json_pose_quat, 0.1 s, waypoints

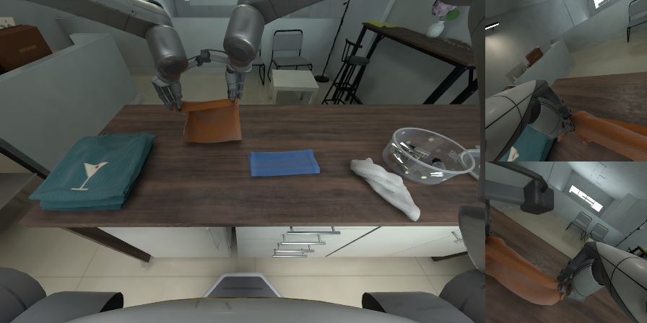R 691 37 1097, 8 9 -99, 100 4 8, 0, tips 17 40 134, 25 55 136, 4 52 135, -11 51 131. L 690 245 1065, 12 0 -99, -69 -72 -8, 0, tips 16 -38 135, 25 -54 136, 8 -55 138, -11 -51 131. Base. Head 0 49. Camera 135 1 1379, 66 0 -75, 0 -100 0
{"right": {"position": [0.691, 0.037, 1.097], "rotation": [0.002, -0.692, -0.720, -0.057], "gripper": 0.000, "thumb": [0.017, 0.040, 0.134], "index": [0.025, 0.055, 0.136], "middle": [0.004, 0.052, 0.135], "ring": [-0.011, 0.051, 0.131]}, "left": {"position": [0.690, 0.245, 1.065], "rotation": [0.023, -0.926, 0.372, -0.053], "gripper": 0.000, "thumb": [0.016, -0.038, 0.135], "index": [0.025, -0.054, 0.136], "middle": [0.008, -0.055, 0.138], "ring": [-0.011, -0.051, 0.131]}, "base": [0.000, 0.000, 0.000], "head": [0.001, 0.849]}

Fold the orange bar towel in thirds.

{"right": {"position": [0.683, 0.037, 1.089], "rotation": [0.003, -0.691, -0.720, -0.058], "thumb": [0.023, 0.082, 0.112], "index": [0.019, 0.031, 0.123], "middle": [0.006, 0.041, 0.128]}, "left": {"position": [0.683, 0.246, 1.057], "rotation": [0.024, -0.926, 0.372, -0.053], "thumb": [0.022, -0.084, 0.111], "index": [0.018, -0.029, 0.123], "middle": [0.005, -0.040, 0.128]}, "head": [0.014, 0.841]}
